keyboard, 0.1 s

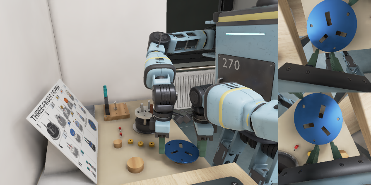R 69 417 571, -2 100 1, -15 0 -99, 37. L 209 419 549, 3 100 0, 14 0 99, 37. Base. Camera 473, -1 33 94, 100 4 0

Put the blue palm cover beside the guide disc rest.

R> f4 x1 L> f4 x1
